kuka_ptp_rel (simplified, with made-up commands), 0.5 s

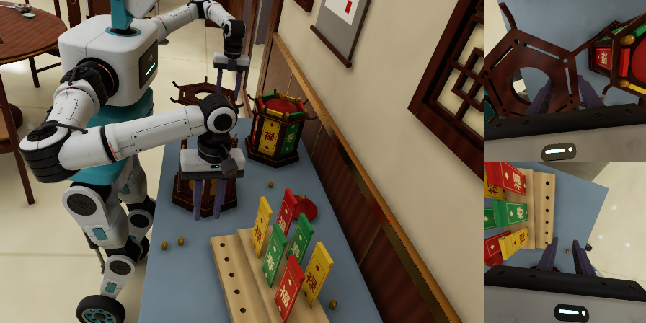R joints 105 79 -89 101 -84 105 -84, 400 -450 273, 0 0 -100, -96 -29 0, 35. L joints 118 52 -106 118 -73 89 -18, 389 219 260, 1 1 -100, 99 16 1, 57. Torso joints 385. Base. Camera 431 -1027 834, 4 82 -57, 99 5 15

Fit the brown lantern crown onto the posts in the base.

R: PTP_REL {A1 0.08, A2 0.03, A3 0.06, A4 0.11, A5 0.03, A6 0.10, A7 0.08}
L: PTP_REL {A1 -1.59, A2 -20.19, A3 2.86, A4 -10.89, A5 4.00, A6 -2.66, A7 7.90}
L: GRIP(46.9)
